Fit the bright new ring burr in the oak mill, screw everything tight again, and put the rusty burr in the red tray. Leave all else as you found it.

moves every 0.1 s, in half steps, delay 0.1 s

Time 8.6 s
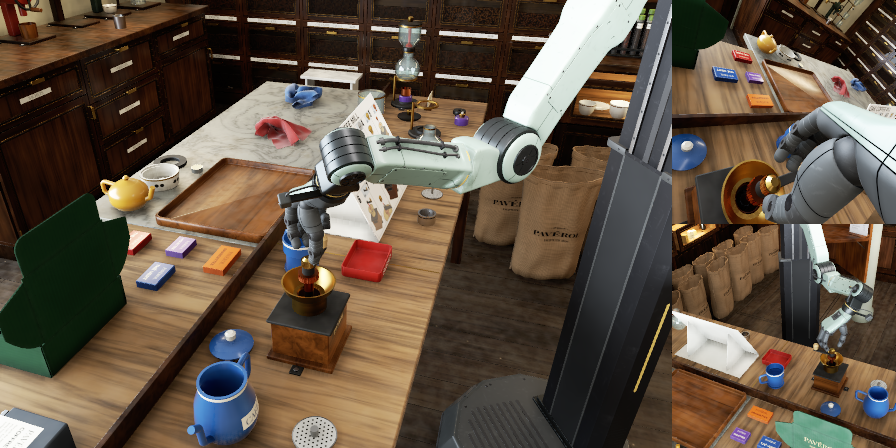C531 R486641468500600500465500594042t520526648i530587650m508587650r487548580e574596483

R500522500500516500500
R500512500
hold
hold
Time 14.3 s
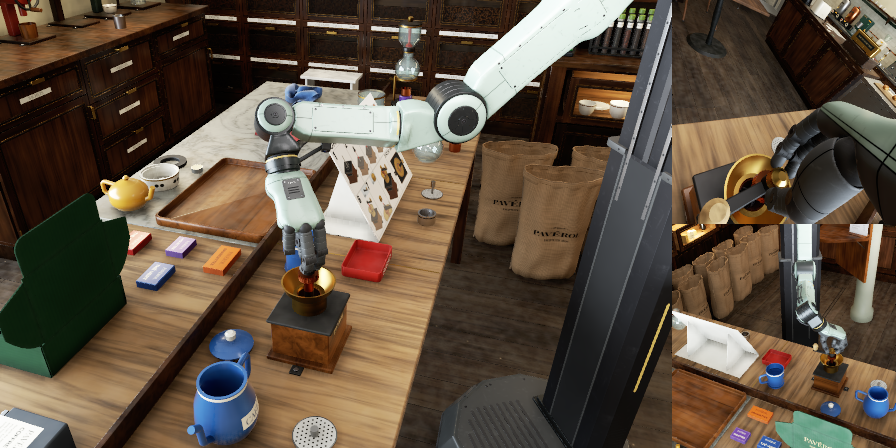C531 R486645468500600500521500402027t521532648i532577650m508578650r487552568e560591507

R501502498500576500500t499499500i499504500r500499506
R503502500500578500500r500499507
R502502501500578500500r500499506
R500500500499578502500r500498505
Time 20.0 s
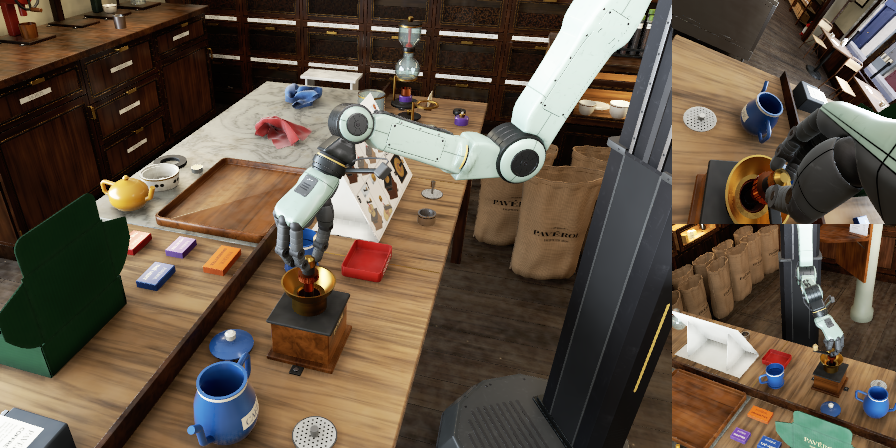C531 R486645468499600501435500424017t521536648i531572650m508572650r487552567e584608508

R497500500500424497500
R497500500500420497500
R499500502500420497500
R497500500501422498500
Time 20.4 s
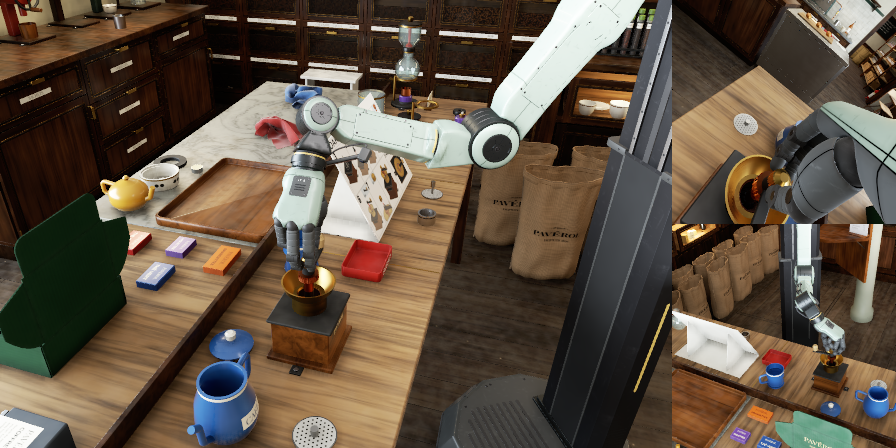C531 R486645468499600500495500400016t521536648i531572650m508572650r487552567e568598508

R497500500501424498500
R497500500501430498500
R497498500501456498500
hold
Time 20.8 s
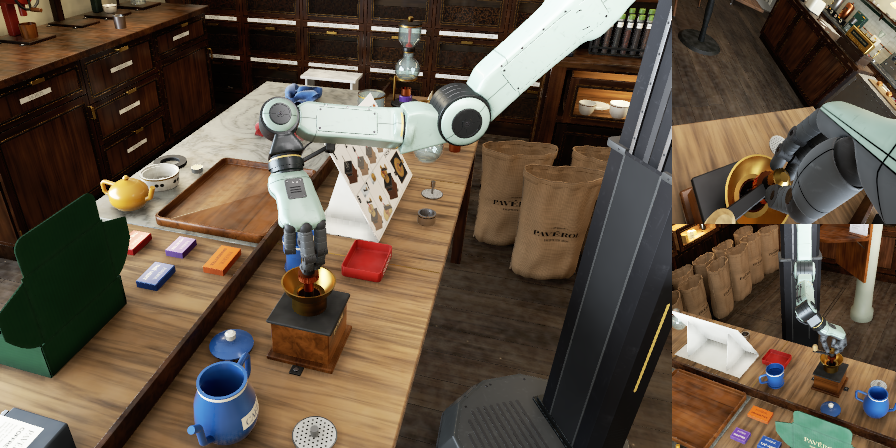C531 R486645468499600499539500408016t521537648i531572650m508572650r487552567e555586506

hold
Rt498512497i499494498m500495498
R497500500t499504499i499498499m500498499
Rt500499500i500501500m500500499
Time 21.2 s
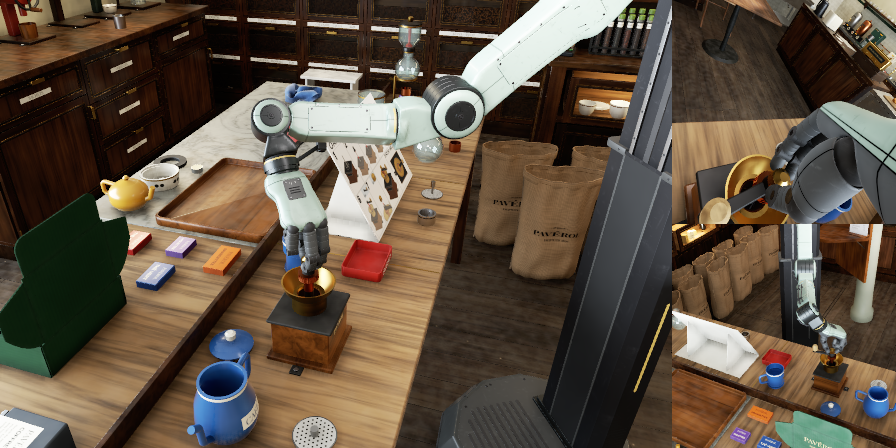C531 R486645468499600499542500409017t521536648i531573650m509572650r487552567e554585505

R497500500501506498500m500501500
R500500500501530498500t500499500i500501500
R500500500501554498500t500499500m500501500
R502500501501568498500t500497500i500502500m500502500
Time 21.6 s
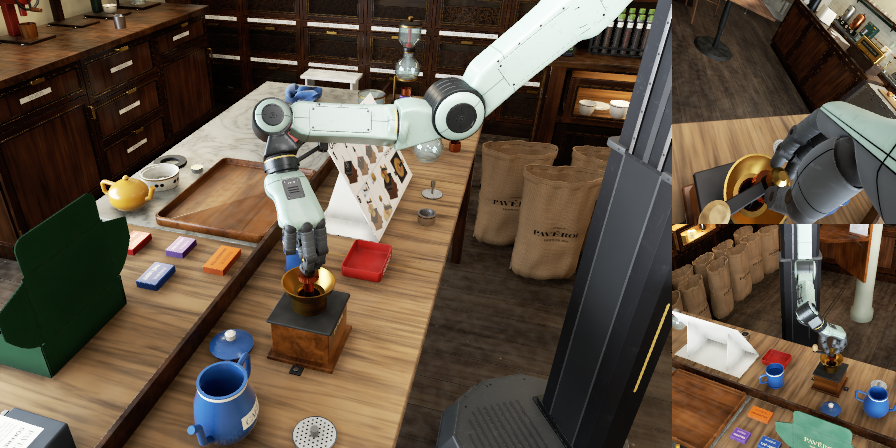C531 R486645468500600500527500404020t521535648i532575650m509574650r487552567e560591507

R503500502500576500500t499494500i500507500m500507500r500499503
R504502501500578500500t499494500i499508499m500507500r500499506
R503502500500580500500t499497500i499505500r500499506
R500500500500578500500t499501500i499501500r500499506
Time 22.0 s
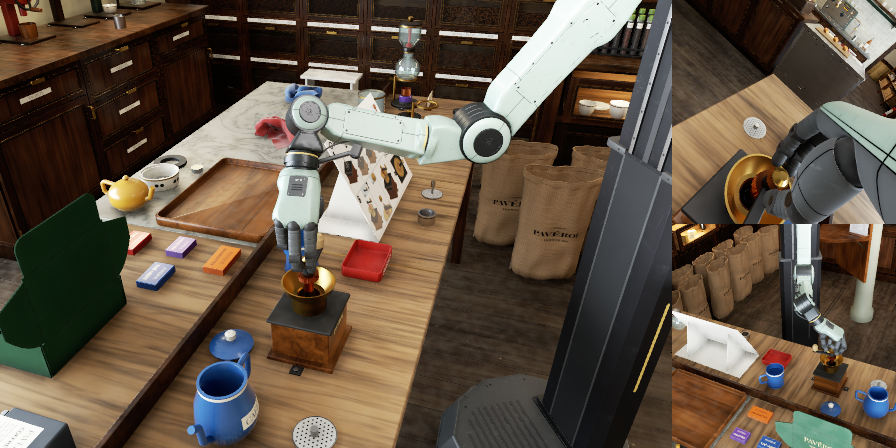C531 R486645468500600500470500404033t521529648i531582650m509580650r487551571e576604509

R501502498500574500500r500499505
R501502498500572500500r500498505
R500502500502568501500r500498504
R500500500502566501500
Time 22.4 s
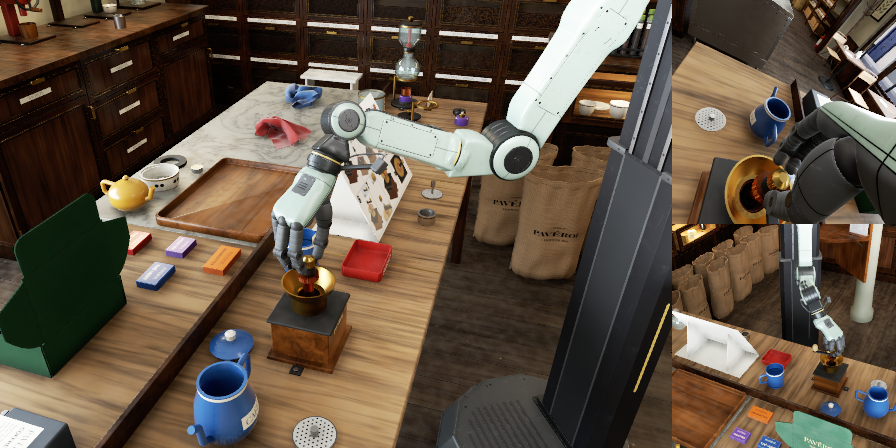C531 R486645468500600499424500435032t520531648i530582650m509581650r487549578e589610507

R501500498502566501500
R501502498502566501500
R500502500502566501500
R501504498501566498500
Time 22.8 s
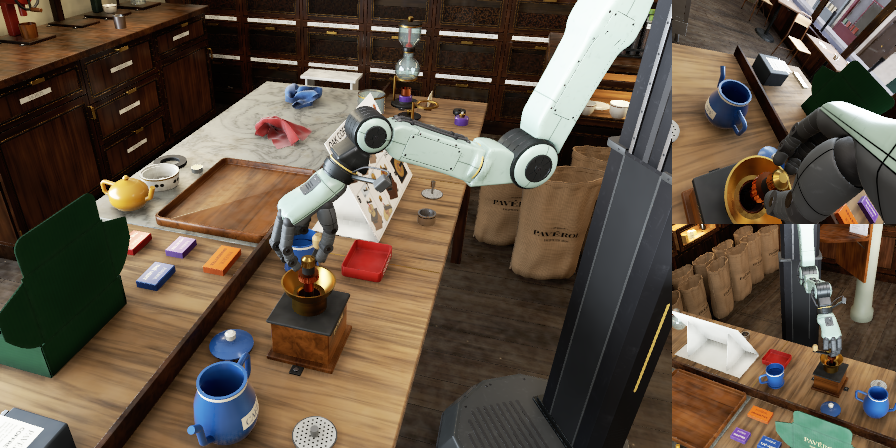C531 R486645468499600499402499480032t520531648i530582650m509581650r487548579e594612504

R500502497501566498500
R498502499501568498500
R500502500503570500500
R501500498503572500500
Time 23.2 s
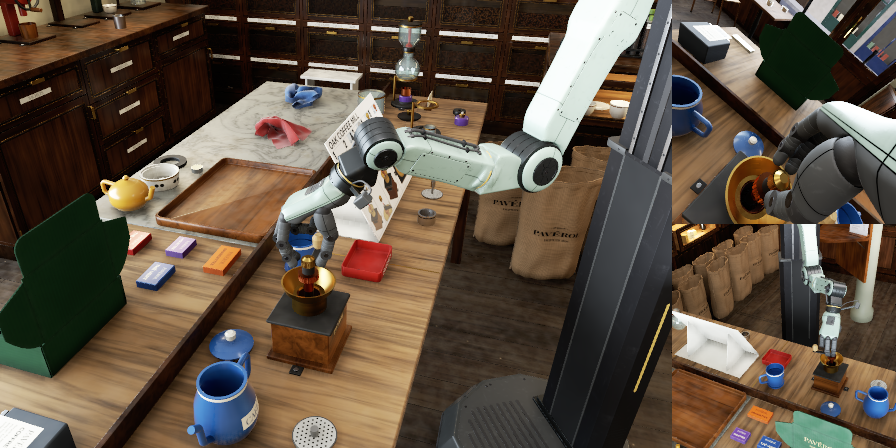C531 R486645468499600499407500538032t520531648i530582650m509581650r487548579e591610497

R501500498501574498500
R500500500501576498500
R500502500502578497500
R501502498502580497500
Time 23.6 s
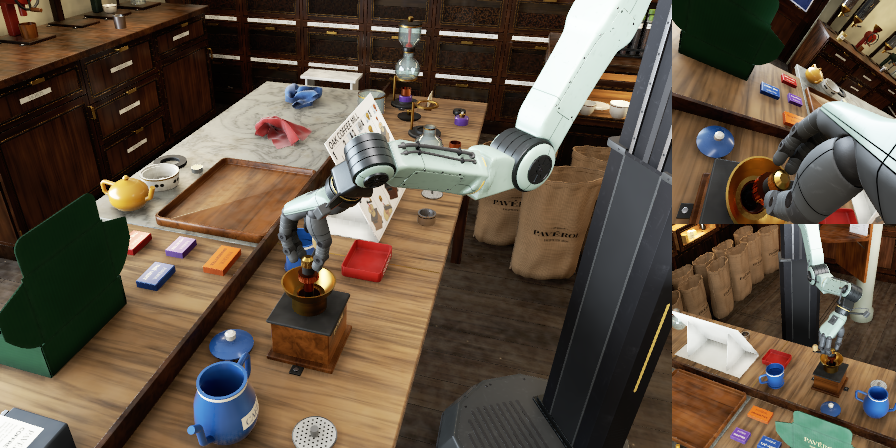C531 R486645468499600499437500577032t520531648i530582650m509581650r487548579e581603488

R500500500502578497500
R500498500501552498500
R500496500501522498500
R504498501500504497500
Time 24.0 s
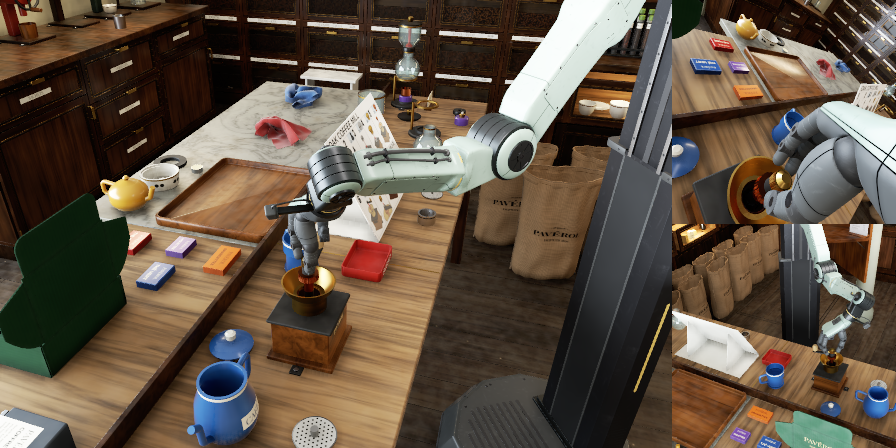C531 R486645468499600500479500598032t520531648i530582650m509581650r487548579e572594482

hold
R500500500
hold
Ri500499500m500498500
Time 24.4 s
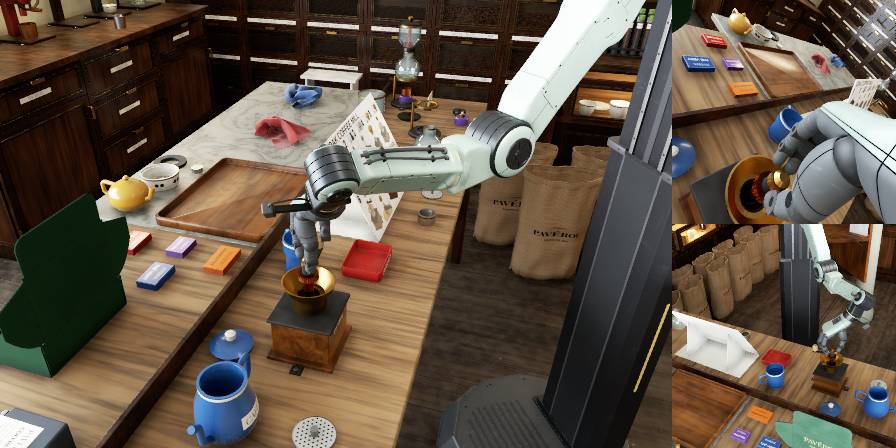C531 R486645468500600500478500598032t520531648i530582650m509581650r487548579e571594482

Rt500504500i500495500m500495500
Rm500494500
Rt499504500i500495500m500494500
R500500500500498500500t499504500i500495500m500494500
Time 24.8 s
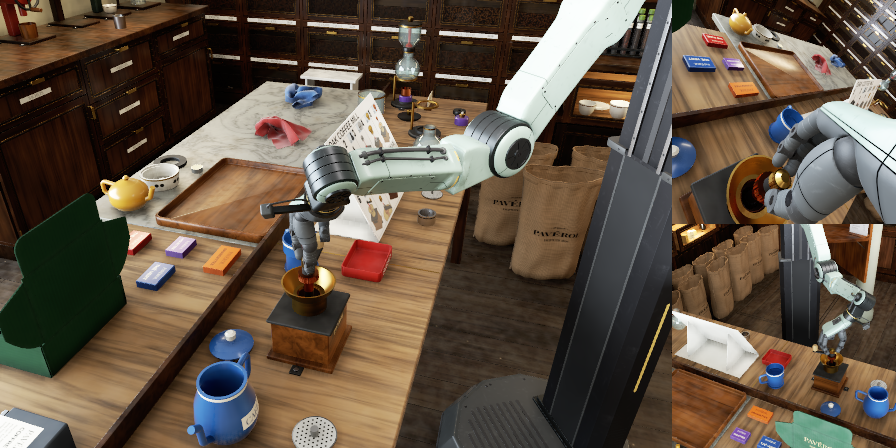C531 R486645468500600500478500598024t520534648i530577650m509576650r487548579e571594482

Ri500495500m500494500
Rt500499500i500495500m500499499
Ri500494500
R500502500500498500500t500503499i500499499m499496498
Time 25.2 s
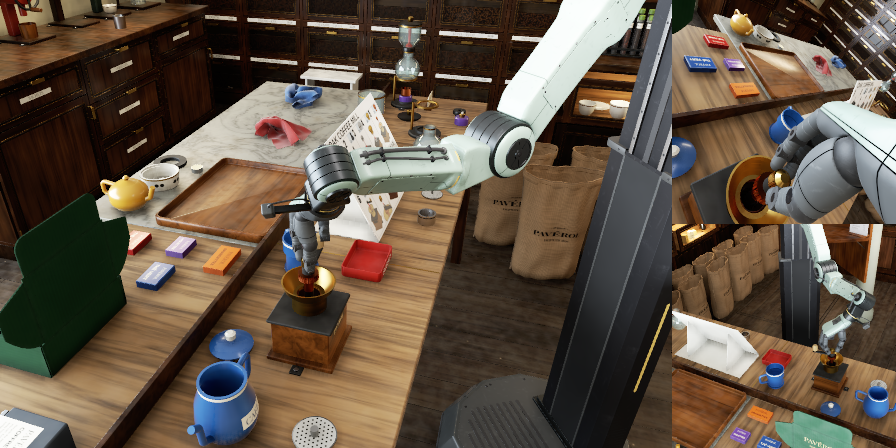C531 R486645468500600500477500597020t519534649i531572650m509574651r487548579e571594482

Rt501510498i499497498m499493498r500500498
R501500498500496500500t501514497i499495498m499491498r500500496
R501500498500472500500t501512498m500493498
R500500500500442500500r500500496
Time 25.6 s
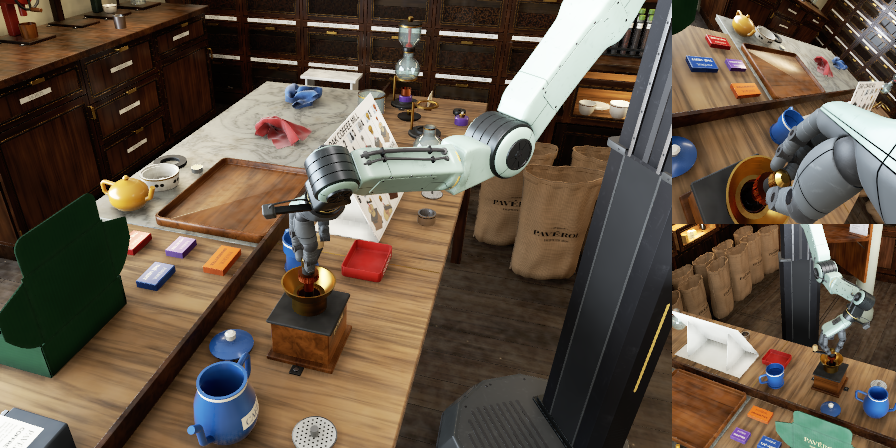C531 R486645468500600500473500596017t520536648i531572650m508573650r487548577e574596483

R500500500499426502500t500512497i499494498m500492497r500500497
R500500500499420502500t500514496r500500497
R500502500500420500500t500515495i499493497m499491496r500501497
R500502500500422500500r500501497
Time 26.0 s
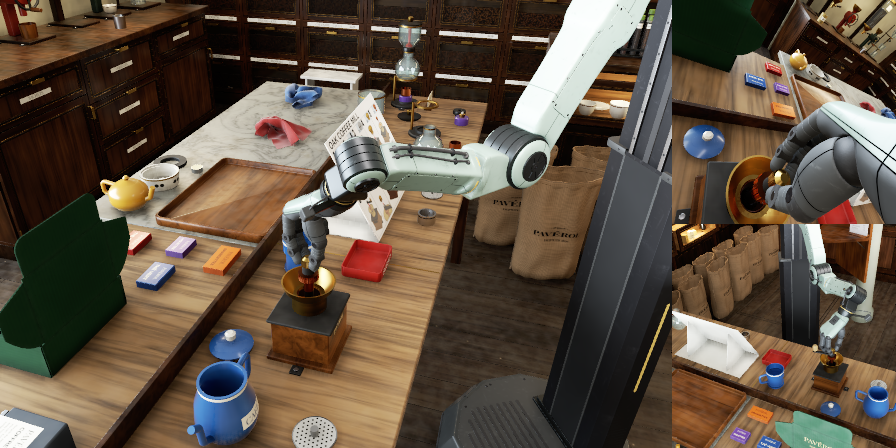C531 R486645468501600500426500567017t520536649i531571650m508572650r487548573e586606492

R500500500499424502500r500501497
R502500501499426502500r500501497
R500500503499430502500
R499500502499432502500
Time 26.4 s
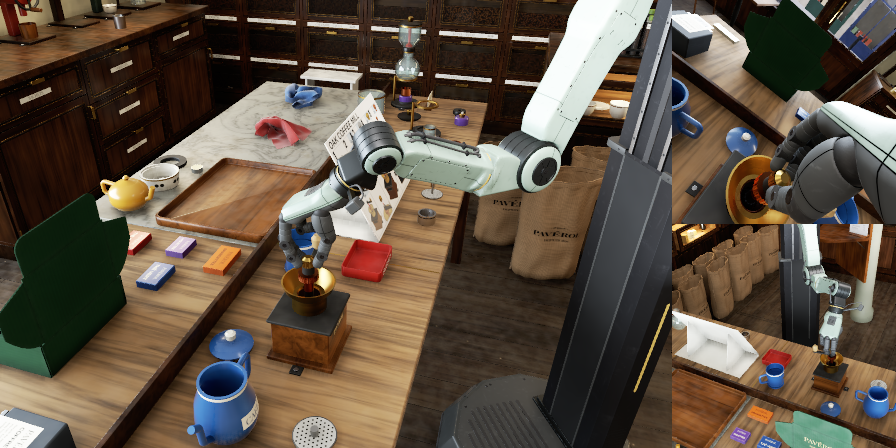C531 R486645468500600501401500516016t520536648i531571649m507572650r487550569e593611501

R499500502498434499500t499515496r500502499
R499500502498434499500
R499500502498434499500
R499500502497434500500
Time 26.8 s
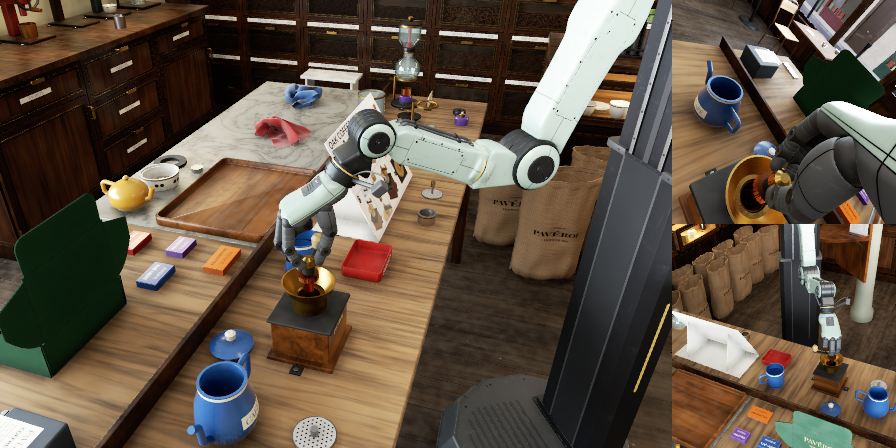C531 R486645468500600501406500466016t520536648i531571649m507571650r487552568e592611505

R499500502497436500500
R499500502500434500500
R499500502501430498500
R498500503500428497500
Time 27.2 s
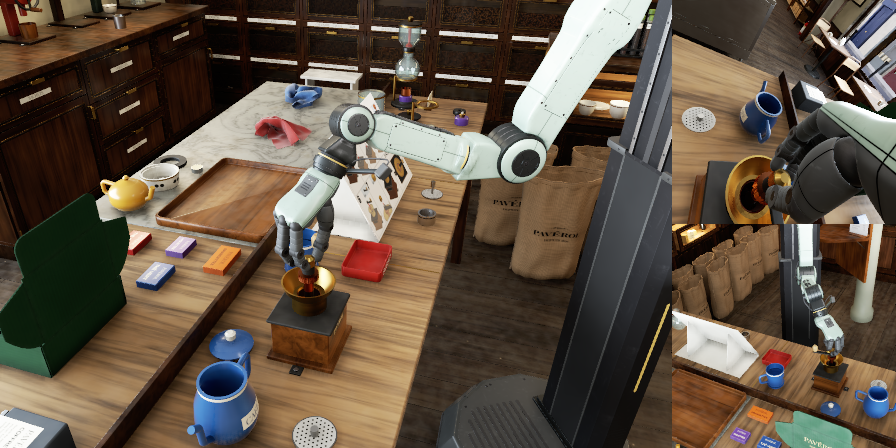C531 R486645468499600501439500421016t520536648i531571649m507571650r487552568e584608508

R498500503500424497500t498515496
R498500503500422497500
R496500502500422497500
R496500502500422497500
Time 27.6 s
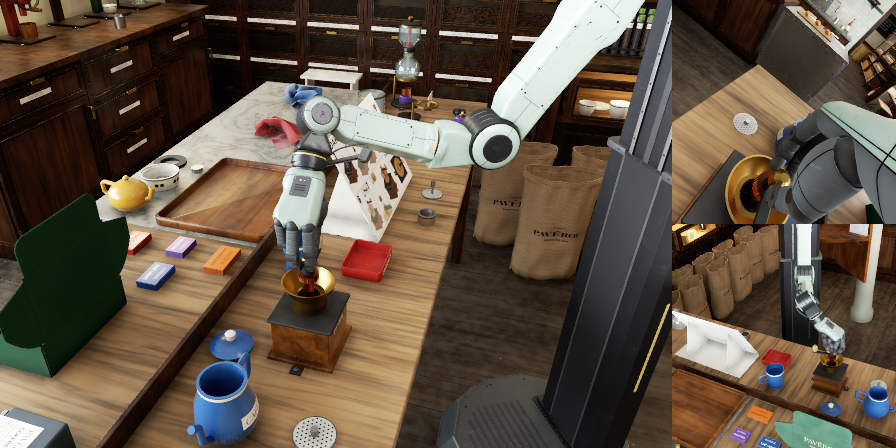C531 R486645468499600500486500401016t520536648i531571649m507571650r487552568e568598508

R496500502500426500500
R497500500500432500500
R497498500501456498500t496514496m500491496
hold
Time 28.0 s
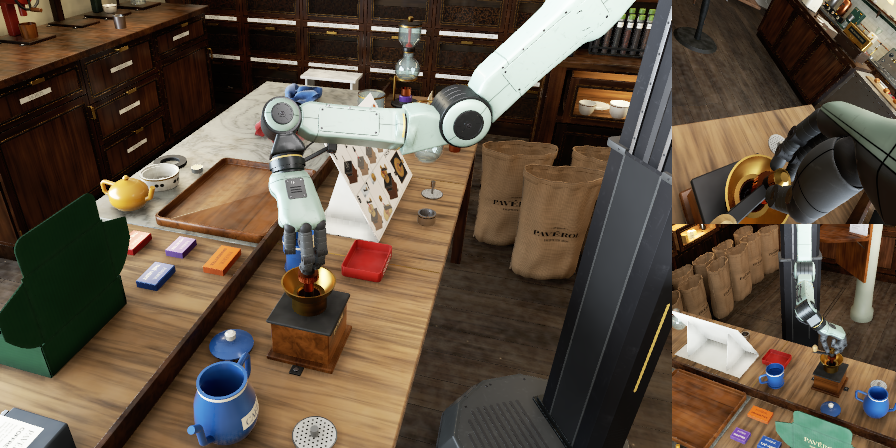C531 R486645468499600499539500408016t520536648i531572649m507572650r487552568e555586506

hold
Rt497512497i499495499m500493497
Rt499504499i500498500m500497499
R497500500501502498500t501500500i500501500m500499500
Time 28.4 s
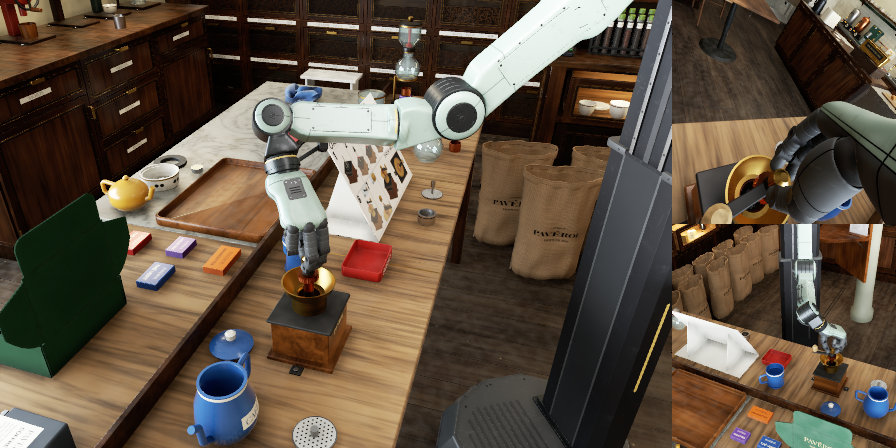C531 R486645468499600500540500408017t520536649i531572650m508572650r487552568e555586506

R497500500501506498500t500499500m499500500
R497500500501530498500t500499500m500500499
R499500502501556498500i500501500m500501500
R502500501500572500500t500497500i500502500m500503500
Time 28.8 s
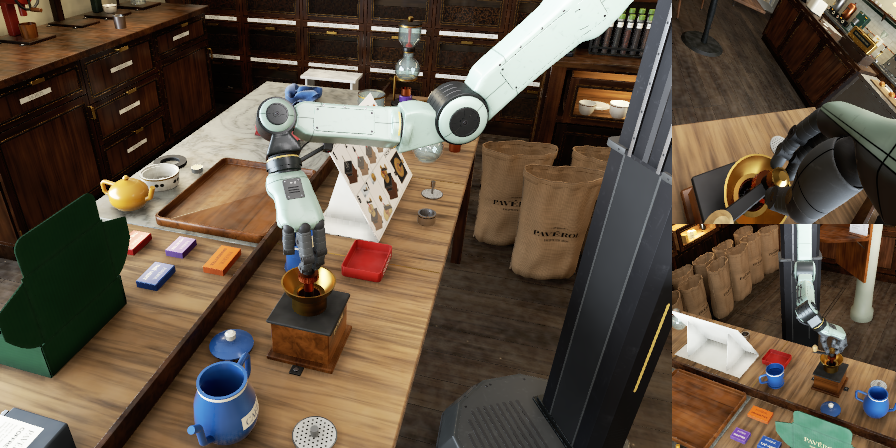C531 R486645468500600500519500402020t520535649i532574650m508573650r487552568e560592507

R502500501500578500500t500494500i499507500m500508500r500499503
R502500501500578500500t499494500i499507500r500497507
R501502498500578500500t499497500i499505500r500497508
R501502498499576502500t499501500i500501500r500498508
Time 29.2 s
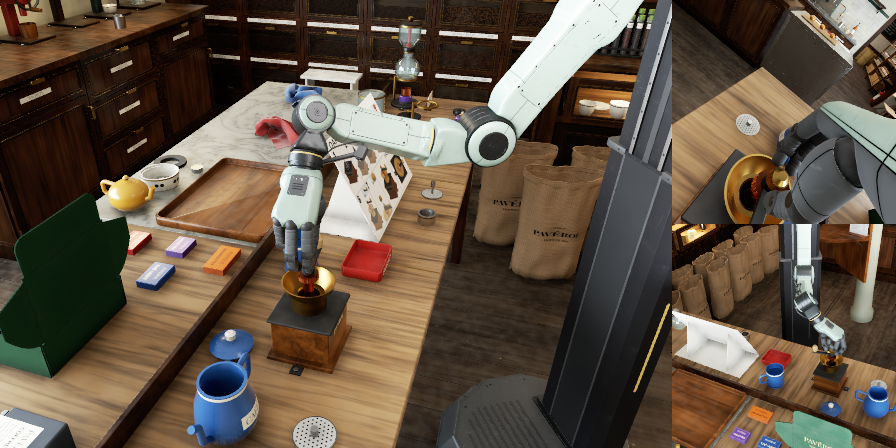C531 R486645468501600500460500408033t520529649i531581650m508581650r487549574e577604509

R501502498499574502500
R500500500500572500500r500500503
R500500500502568501500r500500502
R500502500502566501500
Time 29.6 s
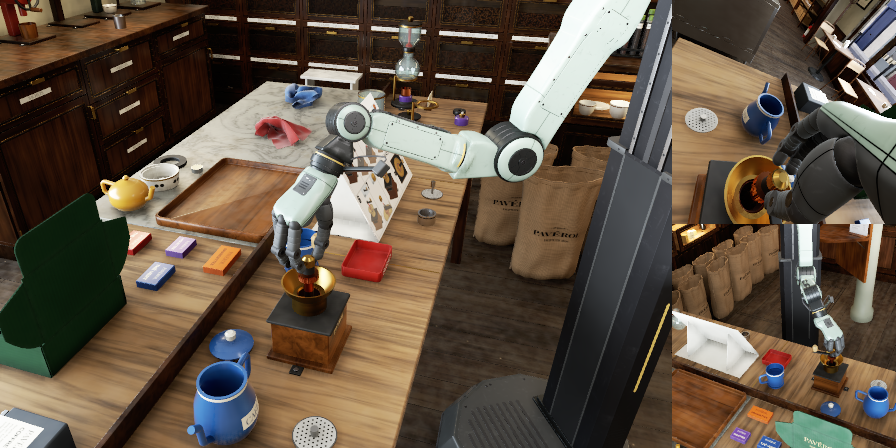C531 R486645468500600499418500442031t519531649i531581650m508581650r487548579e589610507

R501502498500566500500
R501502498501566498500
R501502498503566500500
R501502498503564500500
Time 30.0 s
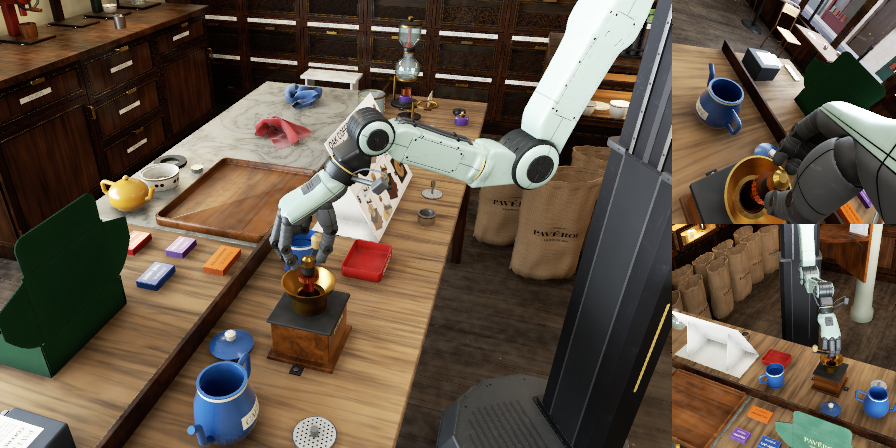C531 R486645468500600499401500489031t519531649i531581650m508581650r487548580e594611503

R500502500503566500500
R498502499503570500500
R500502497501572498500
R501500498501574498500
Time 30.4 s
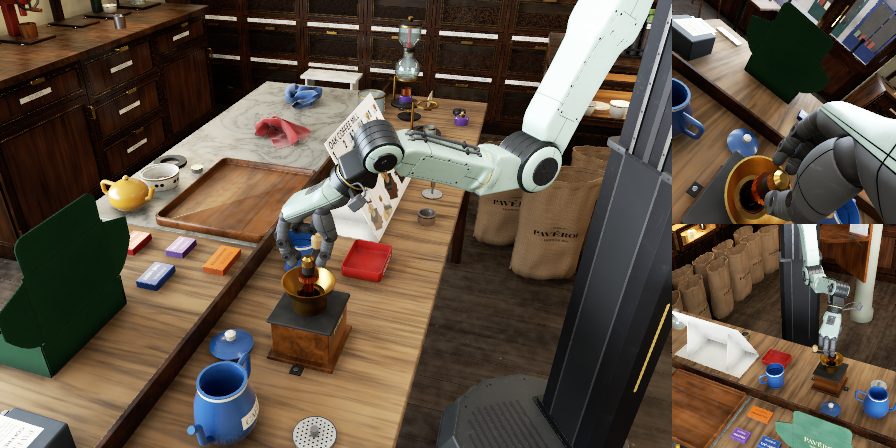C531 R486645468500600499409500541031t519531649i531581650m508581650r487548580e591609497

R500500500503578500500
R500500500503580500500
R501500498502580497500
R500500497501578496500
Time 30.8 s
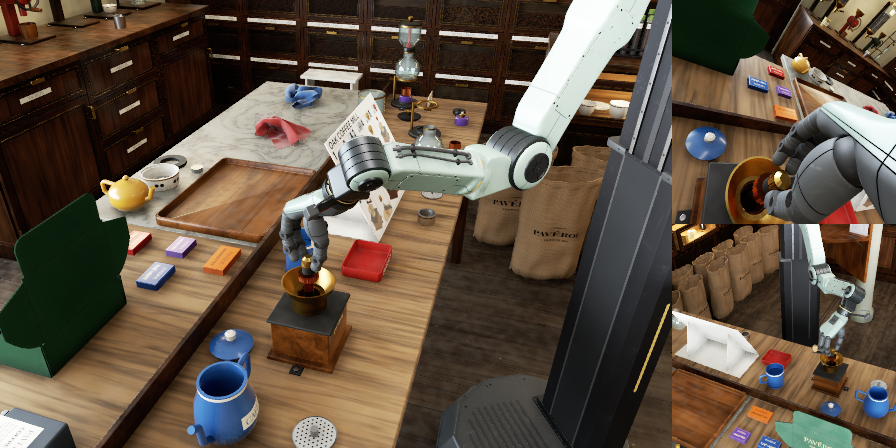C531 R486645468499600499447500585031t519531649i531581650m508581650r487548580e580602487

R500500500501572498500
R502498501501544498500
hold
hold
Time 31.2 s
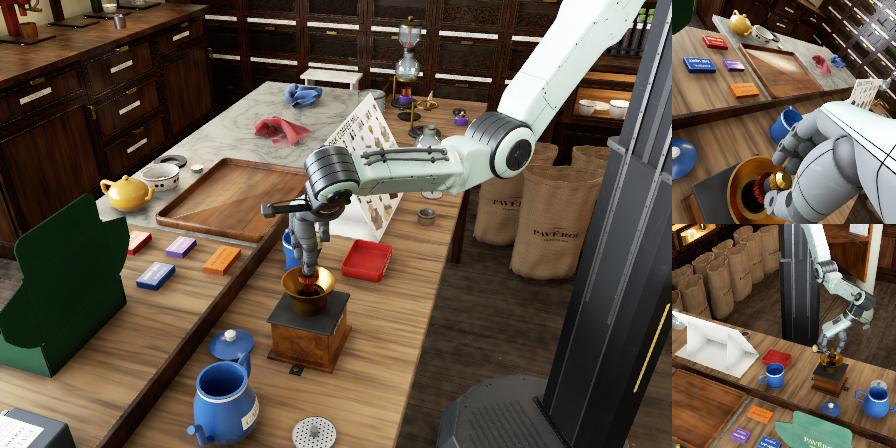C531 R486645468499600500479500598031t519531649i531581650m508581650r487548580e572594482

hold
Rt500502500i500498500m500498500
R498502499t500505500i500495500m500495500
Rt500505500i500495500
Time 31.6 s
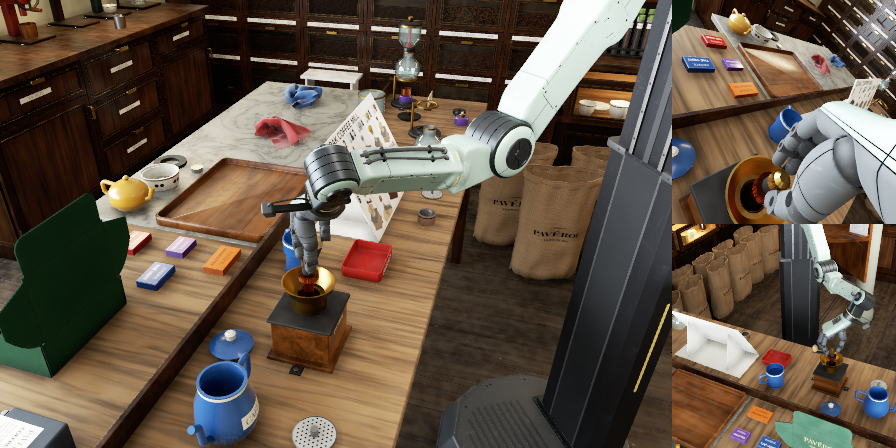C531 R486645468500600500479500598028t519532649i531579650m508579650r487548580e571594482

R500500500500498500500t500505500i500495500m500495500
Rt500499500i500495500m500495500
Rt500499500i500495500m500495500
R500500500500498500500i500495500m500499500
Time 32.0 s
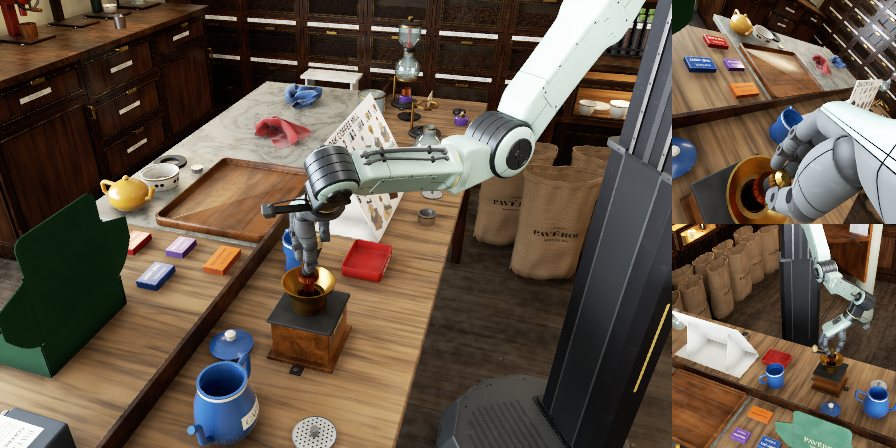C531 R486645468500600500478500597021t519534649i531573650m508574651r487548580e572594482

Ri500494500
Rt500505499i499498499m500497499
R501500498500494500500t501511497i499497498m500494497r500500497
R501500498500466500500t501513497i499496498m500492497r500500496
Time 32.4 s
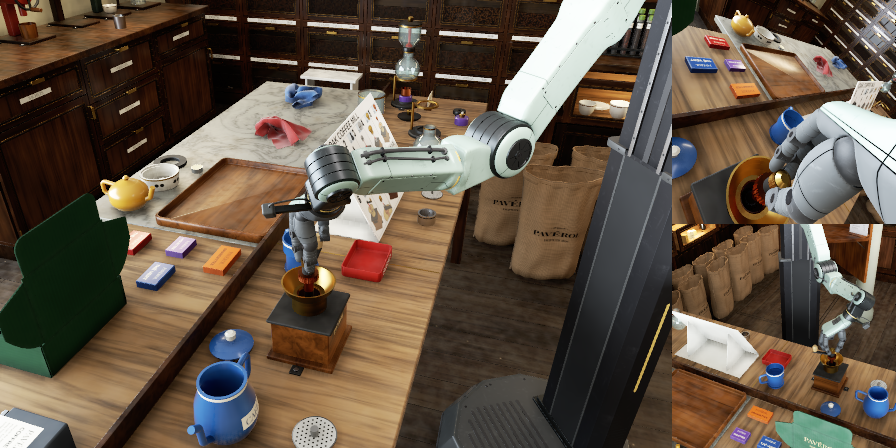C531 R486645468500600500472500596018t520536648i531571650m508573650r487548578e572595482

R500500500500436500500t501511497i499495498m500494497
R500498500500422500500i499494498r500500496
R502498501500420500500t500512497m500493497
R500500500499422502500t500513496i499493497m500492497r500500497
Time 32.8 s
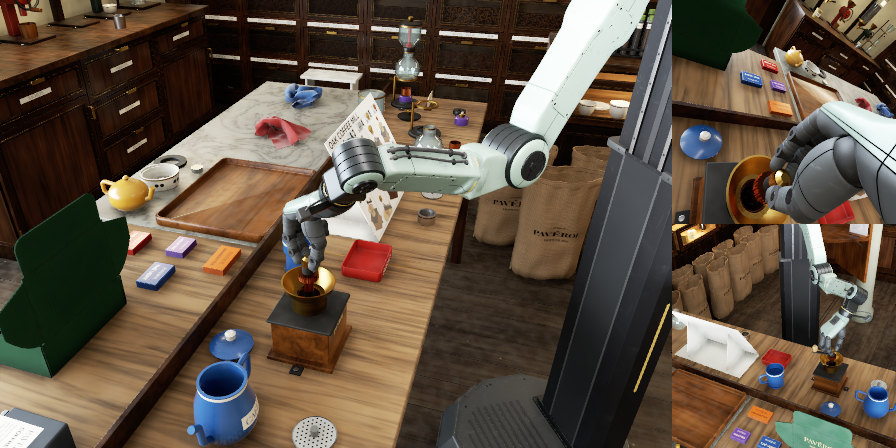C531 R486645468501600500424500565017t521536648i531571650m508573650r487548574e584605490

R500500500499424502500t500514496i498492497r500501497
R502498501499428502500t500514496r500501497
R502498501499430502500r500501497
R499498502500432500500r500501497
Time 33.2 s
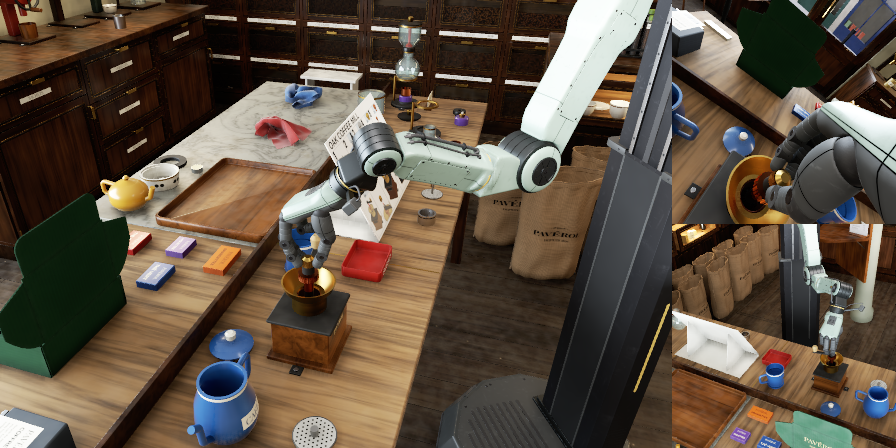C531 R486645468500600500402500522017t521536648i530571649m508572650r487550571e593610499

R499498502500434500500
R500498503497434500500
R500498503497434500500t499514496i499493498r500502499
R499500502500434500500
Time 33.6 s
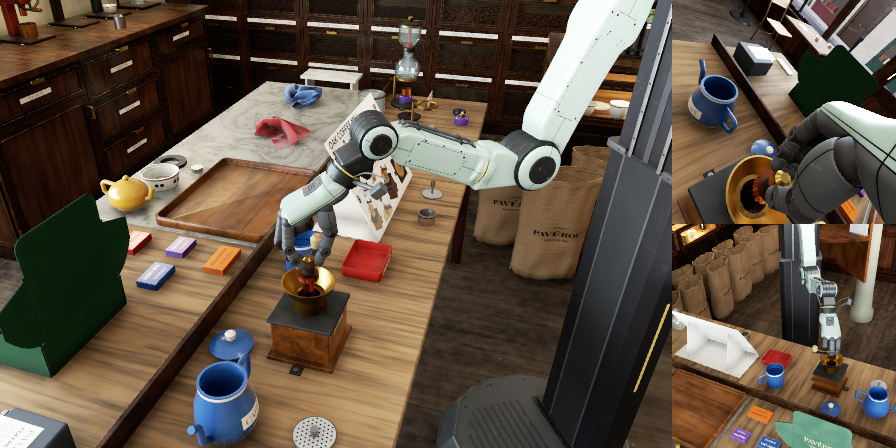C531 R486645468500600500404500471017t521536648i530571650m508572650r487551568e593611505

R499498502500434500500
R499498502498434499500
R498500503498432499500
R498500503498430499500
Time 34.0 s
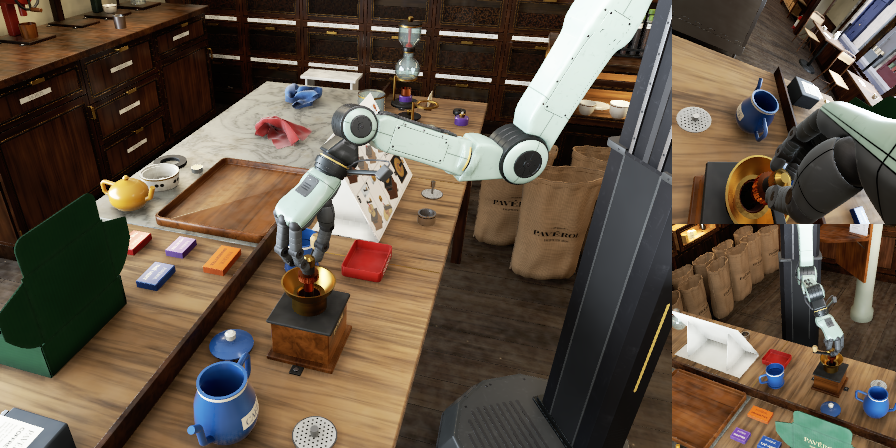C531 R486645468499600501430500428017t521536648i531571650m508572650r487552568e586609508

R499498502500428497500
R499498502500424497500
R496500502500422497500
R496498502500420497500t498514496
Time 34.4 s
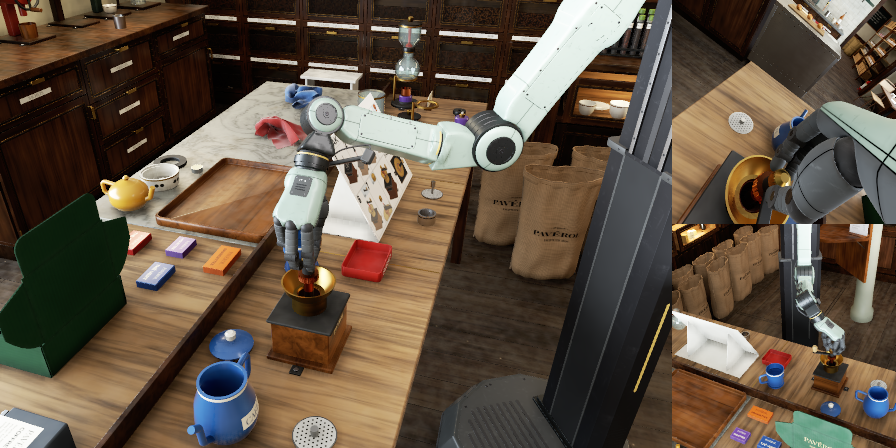C531 R486645468499600500480500402016t521536648i531571650m508572650r487552568e572601509

R496498502501422498500
R496498502501426498500
R497498500501432498500
R497498500500456497500
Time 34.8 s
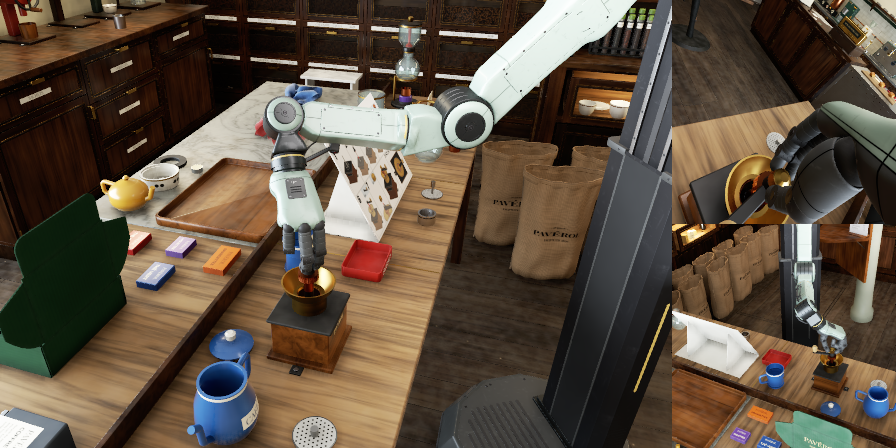C531 R486645468499600500535500406016t521536648i531571650m508572650r487552568e556588506

hold
Rt496514496
hold
Rt497511497i499494498m500495498
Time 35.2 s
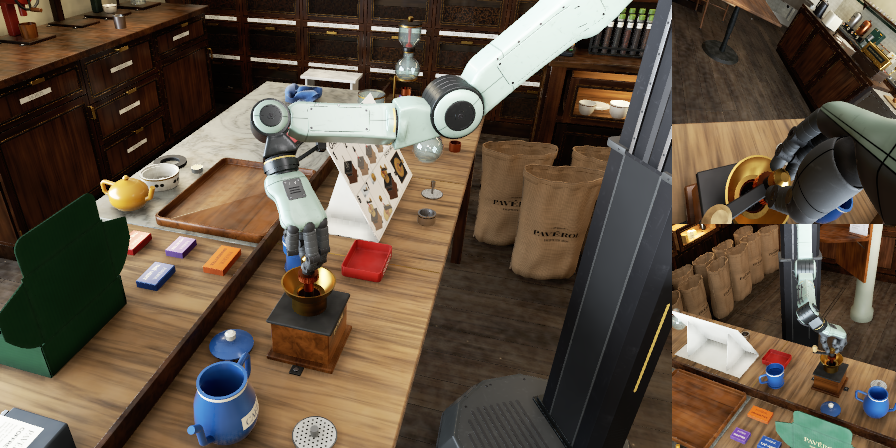C531 R487645468500600499541499409016t520536648i531571650m508572650r487552568e554585505

Rt499504499i500498499m500498499
Rt501500500i500501500m500499500
Rt501499500m500500499
R497498500503504500500t500499500i499501500m500501500
R499500502501526498500t500499500
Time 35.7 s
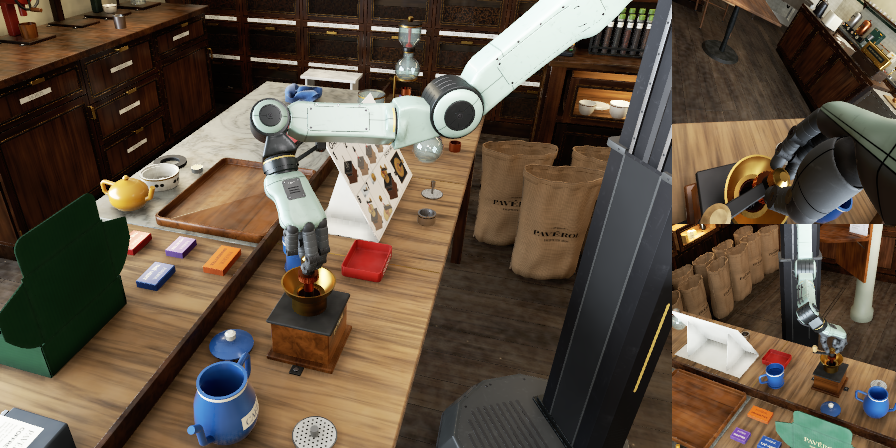C531 R486645468500600500540500408020t521535648i531574650m508574650r487552568e554585505

R500500500500552500500t500497500i500502500m500502500
R502500501500568500500t499494500i500506500m500507500r500499503
R502500501500576500500t499495500i500508499r500497507
R502502501500580500500t499497500i500506500r500497508
